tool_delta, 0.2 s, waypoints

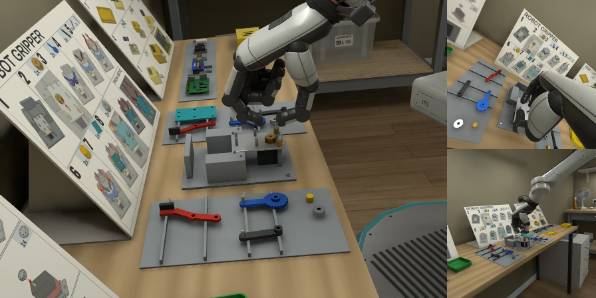R 45 359 692, -4 100 1, -99 -4 16, 6, tips 24 47 155, 25 87 157, 8 61 105, -14 57 93, -30 56 84. Camera 1255, -4 50 87, 100 9 0

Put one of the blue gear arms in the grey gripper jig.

R541493518502499510499t500501500i500500500m500500500r500500500l500500500
